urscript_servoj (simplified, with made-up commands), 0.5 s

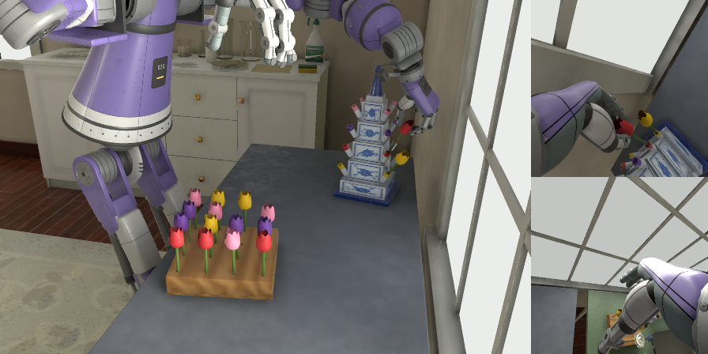R joints 105 64 -53 84 -115 92 -154, 538 -430 526, 0 0 -100, 97 -26 0, 96, tips 15 -12 123, 21 106 124, 4 106 125, -13 107 122. L joints 105 29 -107 64 69 -76 33, 588 265 244, -38 41 -83, -92 -7 39, 22, tips 15 -28 124, 24 -65 125, 6 -66 126, -10 -40 64. Torso joints 496. Base. Camera 836 -944 622, -43 81 -40, 88 47 1
right: servoj([1.8255, 1.1129, -0.9202, 1.4607, -2.0049, 1.6085, -2.6830])
right: rq_move(0)
right: set_thumb([0.015, -0.012, 0.123])
right: set_index([0.021, 0.106, 0.124])
right: set_middle([0.004, 0.106, 0.125])
right: set_ring([-0.013, 0.107, 0.122])
left: servoj([1.8358, 0.5141, -1.8648, 1.1220, 1.2040, -1.3178, 0.5746])
left: rq_move(196)
left: set_thumb([0.015, -0.028, 0.124])
left: set_index([0.024, -0.065, 0.125])
left: set_middle([0.006, -0.066, 0.126])
left: set_ring([-0.010, -0.040, 0.064])
set_torso([0.496])
set_base([0.000, 0.000, 0.0000])

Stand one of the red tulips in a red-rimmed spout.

right: servoj([1.8327, 1.1128, -0.9173, 1.4619, -2.0048, 1.6140, -2.6835])
left: servoj([1.8499, 0.5320, -1.9115, 1.1548, 1.2169, -1.2875, 0.6011])
left: rq_move(203)
left: set_thumb([0.016, -0.030, 0.123])
left: set_index([0.023, -0.064, 0.125])
left: set_ring([-0.010, -0.040, 0.065])
set_torso([0.495])
